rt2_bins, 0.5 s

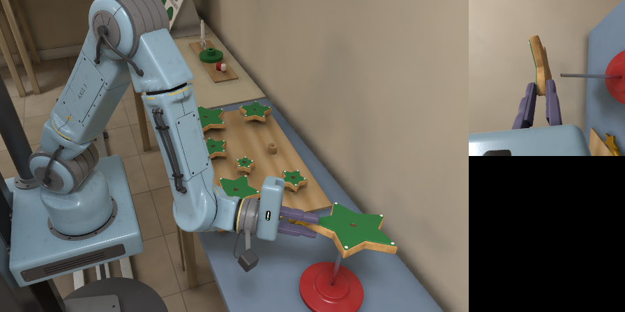R 447 -403 184, 81 -58 0, -15 -20 -97, 16. Camera 170 -785 719, 27 72 -64, 94 -35 0

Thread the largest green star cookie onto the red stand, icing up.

0 127 128 124 134 124 129 206
